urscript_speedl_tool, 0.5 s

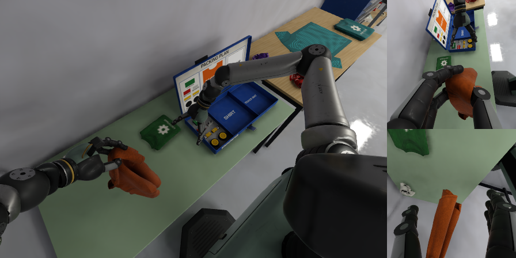R -10 704 418, -42 83 -36, 83 20 -51, 126, tips 0 -76 145, 23 74 147, 0 74 147, -23 74 146. L -215 487 222, 35 67 65, 64 33 -69, 0, tips 0 3 142, 23 12 140, 0 -10 150, -23 11 140. Base. Camera 1053, 2 85 52, 100 -3 0

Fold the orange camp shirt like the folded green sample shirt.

speedl(in_tool([0.034, 0.006, 0.086, 0.02, -0.16, 0.33]), a=5) # right
rq_move(0) # right
set_thumb([0.000, 0.000, 0.000]) # right
set_index([0.000, 0.000, 0.000]) # right
set_middle([0.000, 0.000, 0.000]) # right
set_ring([0.000, 0.000, 0.000]) # right
speedl(in_tool([0.042, -0.032, -0.025, 0.01, -0.01, -0.01]), a=5) # left
rq_move(255) # left
set_thumb([0.000, 0.000, 0.000]) # left
set_index([0.000, 0.000, 0.000]) # left
set_middle([0.000, 0.000, 0.000]) # left
set_ring([0.000, 0.000, 0.000]) # left
set_base([0.000, 0.000, 0.000])
